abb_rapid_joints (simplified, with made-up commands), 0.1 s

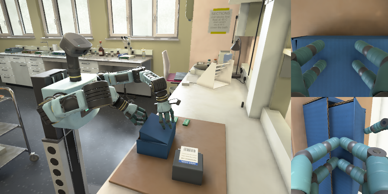R joints 115 15 -110 130 -130 80 -54, 429 27 119, 77 15 -62, 64 -8 76, 0, tips 19 -7 130, 19 7 130, -19 3 126, -19 -8 131. L joints 100 14 -92 77 -93 84 -33, 560 10 125, 26 -3 -97, -12 -99 0, 44, tips 18 30 131, 19 -30 131, -19 -30 132, -19 30 132. Torso joints 684. Base. Camera 623 -844 608, -20 91 -36, 98 21 -1
T_ROB_R: MoveAbsJ [115.4,14.6,-109.7,130.1,-130.1,80.0,-54.0], v10, fine, tool0;
T_ROB_R: g_MoveTo 0.0;
T_ROB_R: Set_thumb [18.6,-6.6,130.0];
T_ROB_R: Set_index [18.6,6.7,130.0];
T_ROB_R: Set_middle [-18.6,3.2,125.5];
T_ROB_R: Set_ring [-18.6,-8.2,131.5];
T_ROB_L: MoveAbsJ [100.0,14.0,-91.6,77.0,-93.5,84.5,-33.5], v10, fine, tool0;
T_ROB_L: g_MoveTo 44.3;
T_ROB_L: Set_thumb [18.4,30.5,131.0];
T_ROB_L: Set_index [18.6,-30.0,130.7];
T_ROB_L: Set_middle [-18.6,-30.2,131.6];
T_ROB_L: Set_ring [-18.6,29.7,131.5];
Set_torso [683.9];
Set_base [0.0,0.0,0.0];

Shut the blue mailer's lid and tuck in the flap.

T_ROB_R: MoveAbsJ [115.6,14.7,-109.6,129.8,-130.0,79.7,-54.6], v20, fine, tool0;
T_ROB_R: g_MoveTo 0.5;
T_ROB_R: Set_thumb [18.6,-5.1,129.3];
T_ROB_R: Set_index [18.6,3.5,128.6];
T_ROB_R: Set_middle [-18.6,12.1,129.5];
T_ROB_R: Set_ring [-18.6,-3.3,129.5];
T_ROB_L: MoveAbsJ [99.4,14.2,-92.0,77.4,-93.7,84.0,-33.3], v40, fine, tool0;
T_ROB_L: g_MoveTo 44.7;
T_ROB_L: Set_index [18.6,-30.1,130.6];
T_ROB_L: Set_middle [-18.6,-32.0,131.8];
T_ROB_L: Set_ring [-18.6,30.0,131.7];
Set_base [-0.1,0.0,0.0];
